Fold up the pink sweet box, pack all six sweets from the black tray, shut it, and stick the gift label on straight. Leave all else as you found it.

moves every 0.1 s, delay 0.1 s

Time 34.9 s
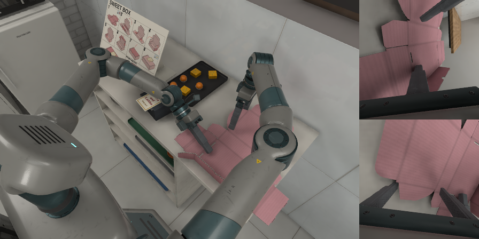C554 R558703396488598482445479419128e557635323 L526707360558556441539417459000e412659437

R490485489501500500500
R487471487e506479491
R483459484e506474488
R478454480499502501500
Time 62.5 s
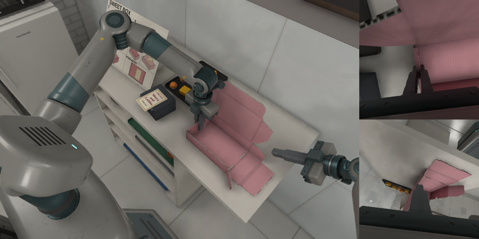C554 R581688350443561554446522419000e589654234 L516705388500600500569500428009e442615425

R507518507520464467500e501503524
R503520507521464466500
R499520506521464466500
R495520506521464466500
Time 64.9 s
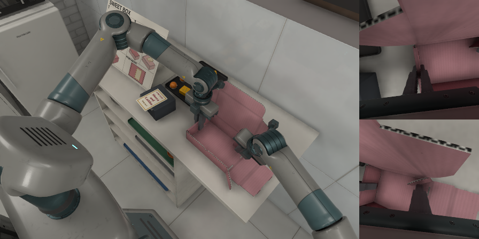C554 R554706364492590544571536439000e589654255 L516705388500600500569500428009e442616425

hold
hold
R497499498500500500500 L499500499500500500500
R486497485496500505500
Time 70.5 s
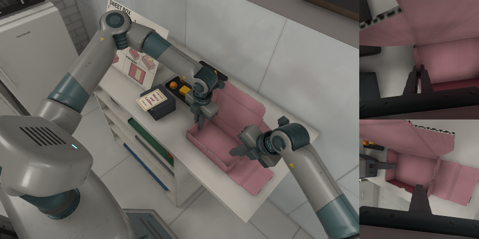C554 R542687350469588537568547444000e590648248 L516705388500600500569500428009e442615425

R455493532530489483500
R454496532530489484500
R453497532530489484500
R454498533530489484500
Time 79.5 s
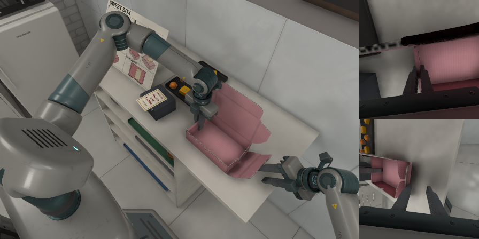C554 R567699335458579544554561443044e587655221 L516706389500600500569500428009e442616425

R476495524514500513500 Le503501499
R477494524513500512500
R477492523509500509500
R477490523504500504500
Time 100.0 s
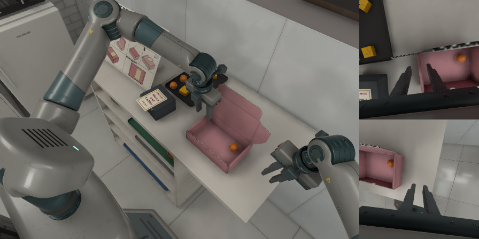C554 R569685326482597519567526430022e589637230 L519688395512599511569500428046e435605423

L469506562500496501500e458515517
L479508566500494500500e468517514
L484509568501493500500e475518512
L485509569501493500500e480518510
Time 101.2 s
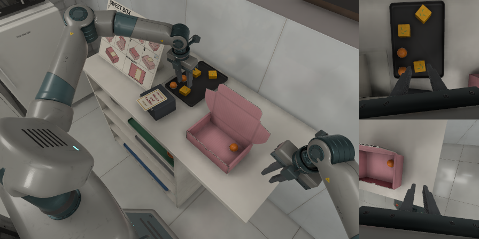C554 R569685326482597519567526430022e589637230 L502694442510599512578500437046e411615433

hold
L499509499500500500510
L499519499
L498527499
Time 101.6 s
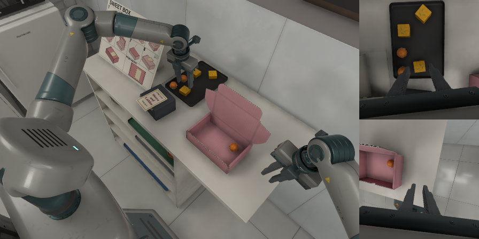C554 R569685326482597519567526430022e589637230 L502696442509599512578500437056e411616433

L499528500
L499524500
L499519499
L499511499
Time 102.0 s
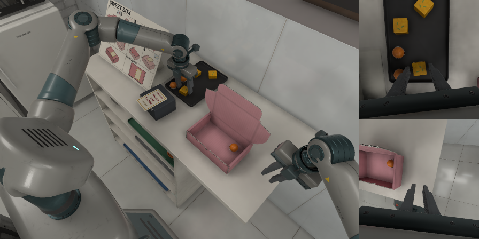C554 R569685326482597519567526430022e589637230 L502705442509599512578500437056e412620434

hold
hold
hold
L499499500500500500497
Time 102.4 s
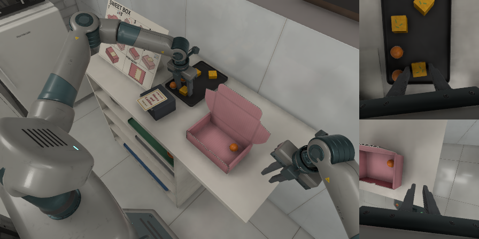C554 R569685326482597519567526430022e589637230 L502707442509599512578500437056e412622435

hold
L499499500500500500497
hold
L499499499500500500497
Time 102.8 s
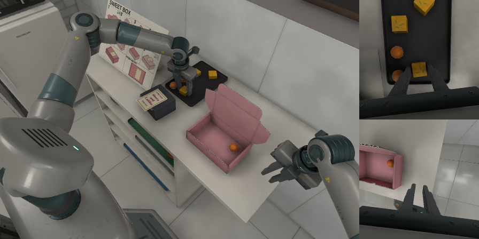C554 R569685326482597519567526430022e589637230 L502707442509599512578500437050e412622435

hold
L500499499500500500497
hold
L499499500500500500497
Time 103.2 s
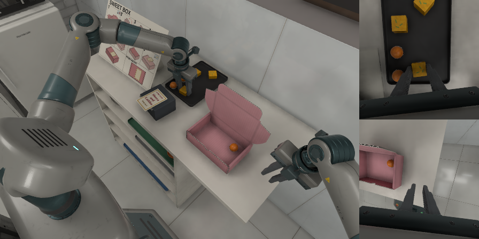C554 R569685326482597519567526430022e589637230 L502707442509599512578500437044e412622435

L499499500
L499499500500500500497
hold
L499499499
hold
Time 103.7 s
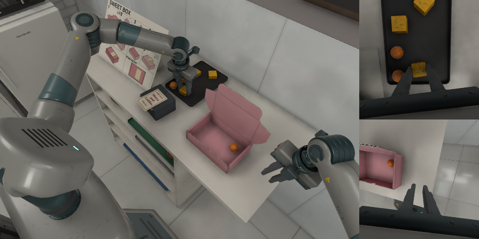C554 R569685326482597519567526430022e589637230 L502707442509599512578500437040e412622435

L499499499500500499497
hold
L499498500
L499493500
L499485499e502492498
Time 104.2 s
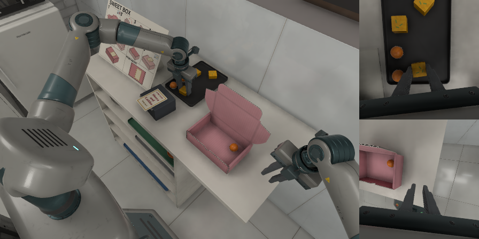C554 R569685326482597519567526430022e589637230 L502707442510599512578500437039e412622435

L500467493500501500500e501481495
L500454484
L500456466500503500500
L499470447500504501500
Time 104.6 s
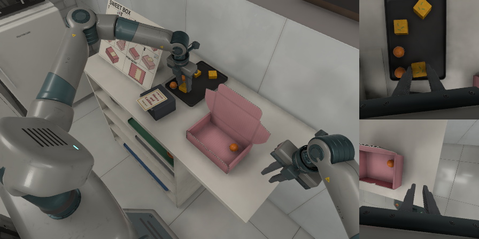C554 R569685326482597519567526430022e589637230 L502699441510599512577500436039e411617434

L499483435500505501500
L498490429500505500500
L498492428500505500500e518483491
L501493428499505500500e524482489
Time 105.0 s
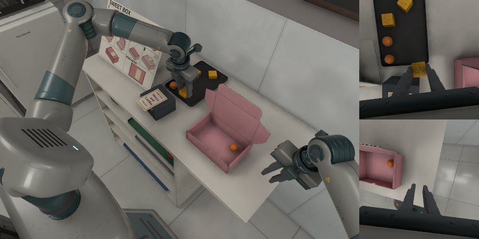C554 R569685326482597519567526430022e589637230 L502691421510599512574500433039e413610431

L509494430499505500500e535483486
L520496432499504500500e546486483
L532498437e557489479
L541499442e564492474
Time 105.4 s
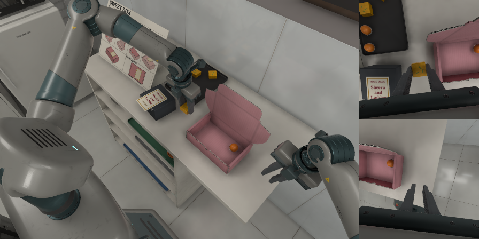C554 R569685326482597519567526430022e589637230 L505689397511599511570500429039e423604427

L546500446e565495471
L548500447e564498468
L549500448e562500465
L549500447e560502462
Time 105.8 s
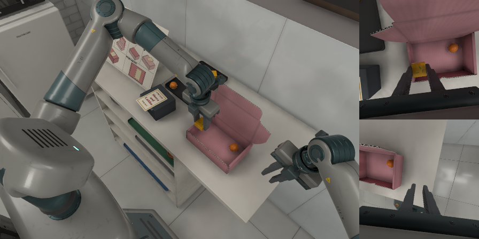C554 R569685326482597519567526430022e589637230 L520689378510599511570501428039e445601417

L549500448e558505460
L546500450e552506460
L532500465
hold
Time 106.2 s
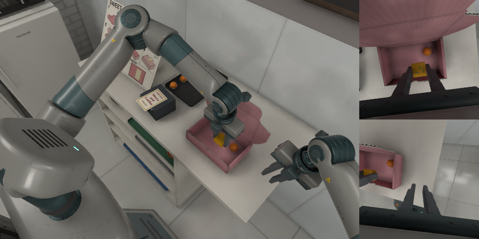C554 R569685326482597519567526430022e589637230 L537689360510599511570501428039e465601403

hold
L499498500
hold
hold
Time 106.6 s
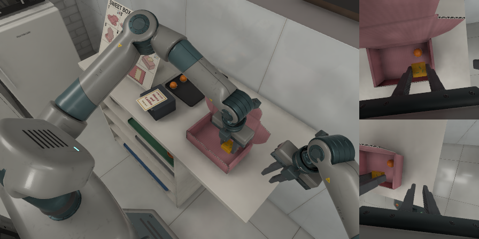C554 R569685326482597519567526430022e589637231 L541689356511599511569500428039e469602399

L499515500
L499531500
L498543500
L499542500
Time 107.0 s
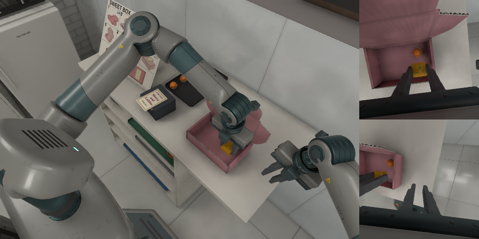C554 R569685326482597519567526430022e589637230 L541693355511599511569500428039e470604400

L498534500e509519501
L498524500
L498512500
hold
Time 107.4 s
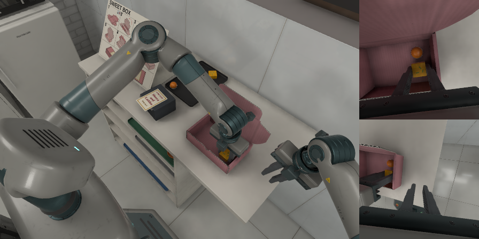C554 R569685326482597519567526430022e589637230 L541706356511599511569500428039e473611401

L499500500
hold
hold
L499499500500500500510
hold
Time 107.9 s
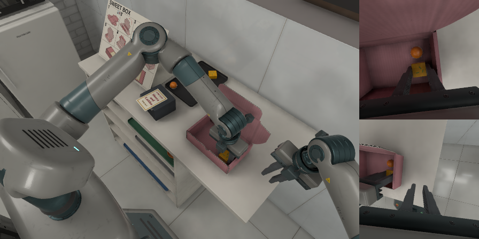C554 R569685326482597519567526430022e589637230 L541708356511599511569500428039e473611401

hold
hold
L498496500
L498491500
L498474501
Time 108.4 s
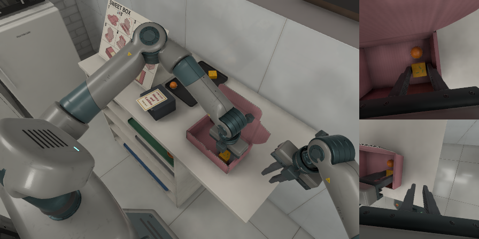C554 R569685326482597519567526430022e589637230 L541707356511599511569500428049e473611401

L498452501
L489444510
L473455526e464475519
L458474543e451484533
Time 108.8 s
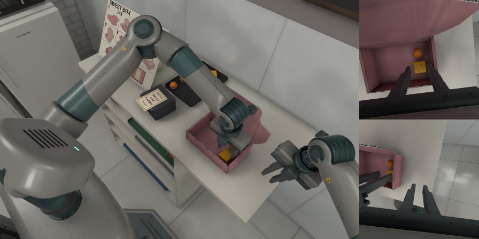C554 R569685326482597519567526430022e589637230 L540695356511599511569500428049e469605401

L449488553e443493540
L445496556e439500542
L444498556e436504539
L444499555e434507536
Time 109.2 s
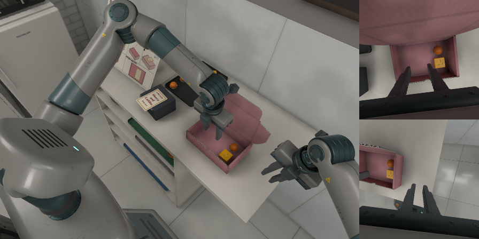C554 R569685326482597519567526430022e589637231 L525688373512599511569500428049e450600414

L444500556e432510532
R499498500 L451500558500495501500e437511527
L462502561500485501500e450511519
L476503564500475501500e466510513
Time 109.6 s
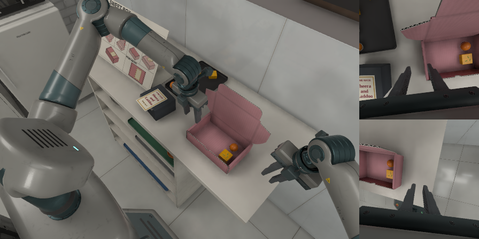C554 R569685326482597519567526430022e589637230 L507688392512599510570499429049e427603425

L487505565501466501500e481509508
L494505566501462501500e492508505
L496505566501460501500e498509504
L497505566501459500500e502508503
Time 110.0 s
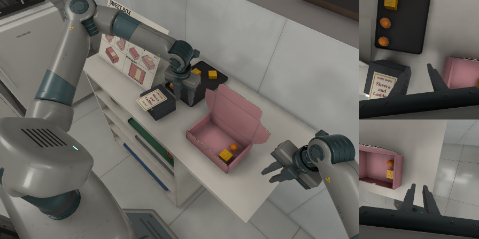C554 R569685326482597519567526430022e589637230 L501690414506599513590500457049e417606429

L497505566501458500500e506508502
L497505566502458500500e510508501
L497505566502459500500e514510501
L497505565502459500500e518512501
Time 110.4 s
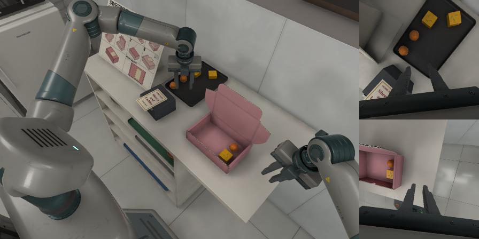C554 R569685326482597519567526430022e589637230 L500692437499599514600501505049e417609430

L498505565501459500500e523514500
L498503554501466500500
L498502533
L500500513502491499500
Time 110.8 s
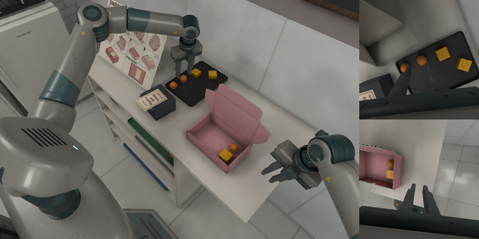C554 R569685326482597519567526430022e589637230 L499694459491599512587502549049e423613430

hold
L500498500
hold
L499501500500501500507
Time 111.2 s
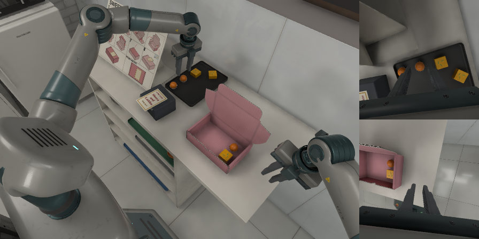C554 R569685326482597519567526430022e589637230 L500694462491599513583500556049e424613430

L499509500
L499519500
L500526500
L500529500
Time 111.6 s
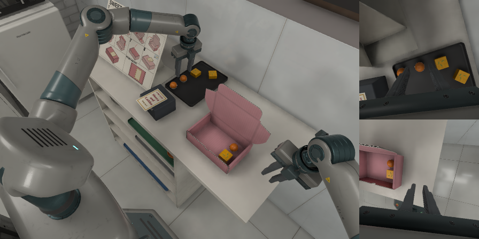C554 R569685326482597519567526430022e589637230 L500697462491599513583500556056e425615431

L499525499
L499519499
L498511499
hold
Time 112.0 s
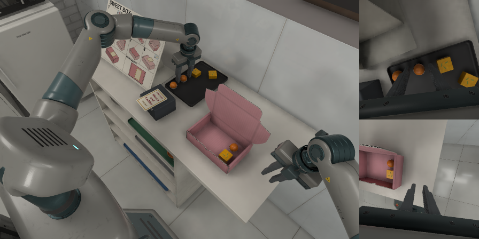C554 R569685326482597519567526430022e589637230 L500706462491599513583501556056e425619432

hold
hold
L500499500500500500497
hold
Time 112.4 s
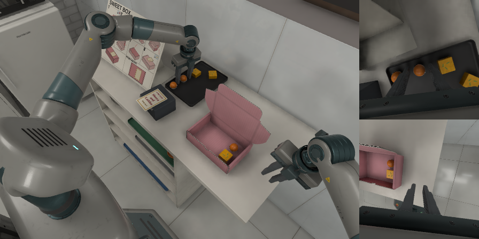C554 R569685326482597519567526430022e589637230 L500708462491599513583500556056e425620432

L499499500500500500497
L499499499
L499499499500500500497
hold
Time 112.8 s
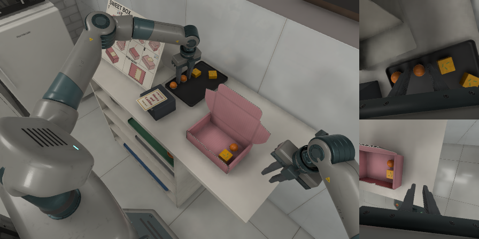C554 R569685326482597519567526430022e589637230 L500708463491599513583501556047e426620432

L499499499500500500497
hold
L499499500500500500497
hold
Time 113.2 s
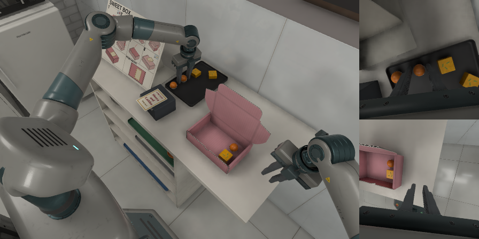C554 R569685326482597519567526430022e589637230 L500708462491599512583501556041e426620432

L499499500500500500497
hold
L499499499501500500497
hold
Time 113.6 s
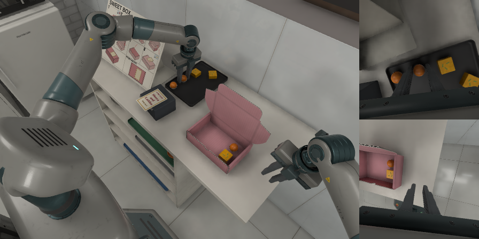C554 R569685326482597519567526430022e589637230 L500708463491599512583501556036e426620432

L499499499500500500497
hold
hold
L499499500500500499497
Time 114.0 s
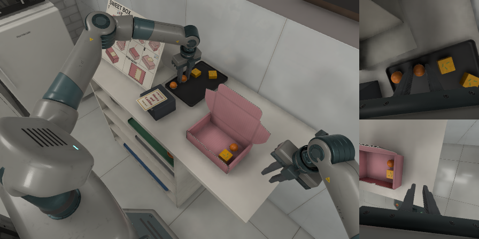C554 R569685326482597519567526430022e589637230 L500708462491599513583501556036e426620432

hold
hold
L499498499
L499493499
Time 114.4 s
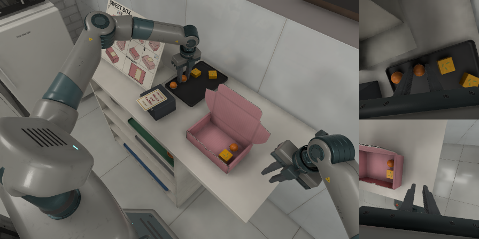C554 R569685326482597519567526430022e589637230 L500707463491599513583500556035e425620432

L500485498
L500468494500504500500
L502454487500509500500e498476493
L503457473500519500500
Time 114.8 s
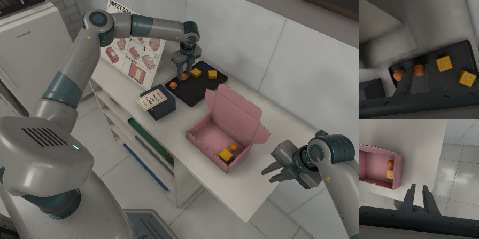C554 R569685326482597519567526430022e589637230 L500701462492599513584500554035e425618432

L506470458500528500500
L507485448500535501500
L508492444500538501500
L508495443500539500500
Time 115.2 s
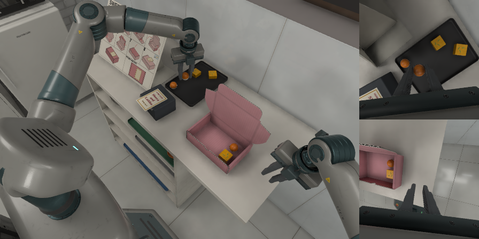C554 R569685326482597519567526430022e589637230 L502691448496599516597500523035e421610430

L508495442499538500500e500492497
L508495442499538500500
L508495441499538500500
L509496441499539500500
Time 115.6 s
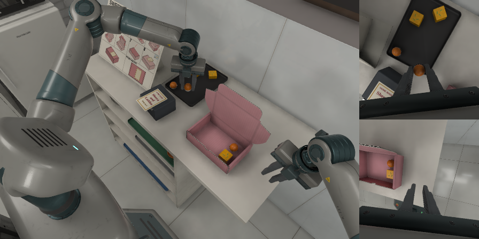C554 R569685326482597519567526430022e589637230 L505690428503599516597500478035e420607429

L510496442499538500500
L514496443499535500500
L521497443499531500500e529497491
L532498445499521500500e542495485
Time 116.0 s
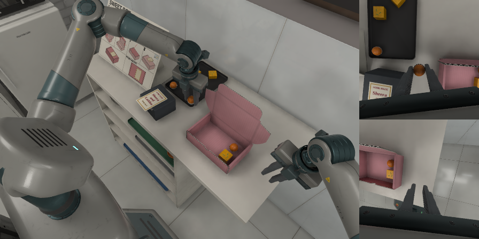C554 R569685326482597519567526430022e589637230 L511689406510599512576500435035e425606427

L542499446e556495478
L550500447e562497473
L552500448e565499468
L553500449e563501465
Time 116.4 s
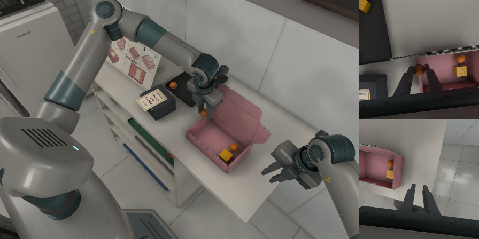C554 R569685326482597519567526430022e589637230 L524689390511599511569500428035e440604421

L550500452
L534500466
L517500482
hold
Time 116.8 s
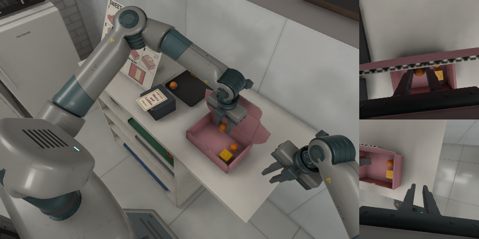C554 R569685326482597519567526430022e589637230 L540689375510599511570501428035e459604410

hold
hold
hold
L499515500
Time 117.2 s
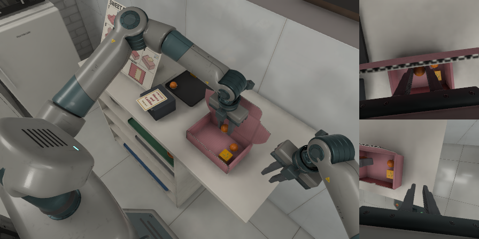C554 R569685326482597519567526430022e589637231 L540689375511599511570500428035e460604409

L499531500
L498542500
L498542500
L498533500e508519502
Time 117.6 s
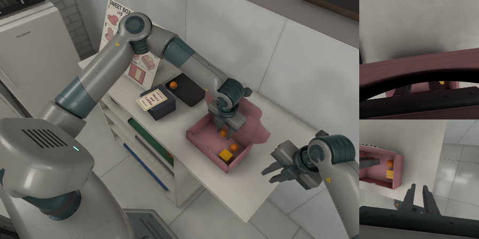C554 R569685326482597519567526430022e589637230 L540701375511599511570500428035e463611410

L498524500e507513500
L498513500
hold
hold
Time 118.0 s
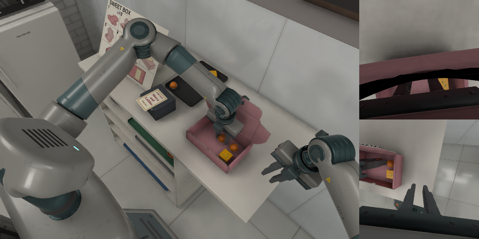C554 R569685326482597519567526430022e589637230 L540708375511599511570500428035e464614410

hold
L499499500500500500509
hold
hold
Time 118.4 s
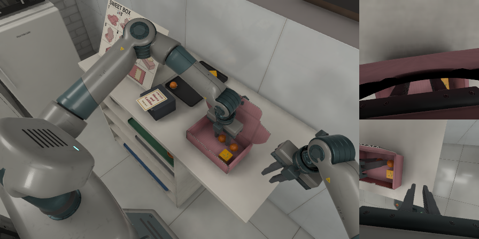C554 R569685326482597519567526430022e589637230 L540708375511599511570500428044e464614410

hold
L499498500
L499493500
L499484500
L498464501
L495447504
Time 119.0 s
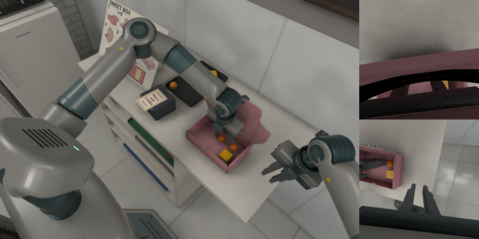C554 R569685326482597519567526430022e589637230 L540706375511599511570500428044e464613410

L481449516
L465463531e458481520
L451481544e446490529
L445492550e440498532
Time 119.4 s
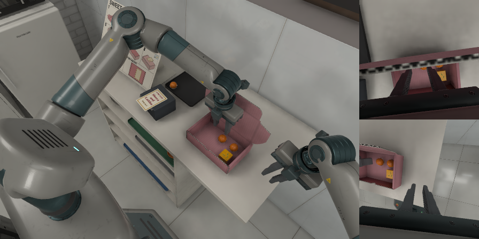C554 R569685326482597519567526430022e589637230 L535690379511599511569500428044e455605413

L443497552e437504532
L445499552500499501500e439506528
L457500555500491501500
L471502558500482501500
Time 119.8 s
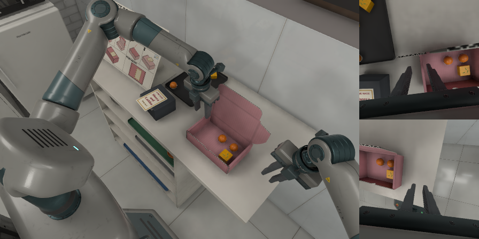C554 R569685326482597519567526430022e589637230 L517688397512599511570500428044e433605424

L487504560500472501500
L497505561501465501500
L502504561501461500500e507505500
L504503560501460500500
